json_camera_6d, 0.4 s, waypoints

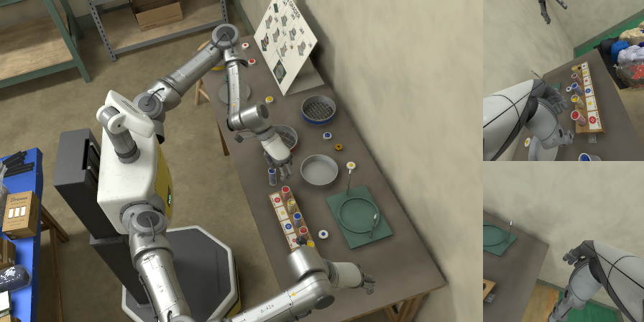R 276 335 1321, 10 57 81, 99 -14 -2, 104, tips 9 -10 133, 25 112 135, 7 113 135, -11 113 131. L 129 36 1719, 12 57 81, -66 -56 49, 42, tips 14 -22 133, 26 -80 135, 7 -80 135, -11 -43 71. Base. Camera 1597, -10 -57 -81
{"right": {"position": [0.276, 0.335, 1.321], "rotation": [-0.102, -0.808, 0.581, 0.990, -0.140, -0.022], "gripper": 0.104, "thumb": [0.009, -0.010, 0.133], "index": [0.025, 0.112, 0.135], "middle": [0.007, 0.113, 0.135], "ring": [-0.011, 0.113, 0.131]}, "left": {"position": [0.129, 0.036, 1.719], "rotation": [-0.738, 0.596, -0.317, -0.665, -0.561, 0.493], "gripper": 0.042, "thumb": [0.014, -0.022, 0.133], "index": [0.026, -0.080, 0.135], "middle": [0.007, -0.080, 0.135], "ring": [-0.011, -0.043, 0.071]}, "base": [0.000, 0.000, 0.000]}

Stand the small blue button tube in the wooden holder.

{"right": {"position": [0.276, 0.335, 1.321], "rotation": [-0.101, -0.806, 0.583, 0.990, -0.140, -0.022], "gripper": 0.104, "thumb": [0.009, -0.010, 0.133], "index": [0.025, 0.112, 0.135], "middle": [0.007, 0.113, 0.135], "ring": [-0.011, 0.113, 0.131]}, "left": {"position": [0.110, 0.010, 1.778], "rotation": [-0.857, 0.466, -0.220, -0.505, -0.673, 0.541], "gripper": 0.042, "thumb": [0.014, -0.022, 0.133], "index": [0.026, -0.080, 0.135], "middle": [0.007, -0.080, 0.135], "ring": [-0.011, -0.043, 0.071]}, "base": [0.000, 0.000, 0.000]}
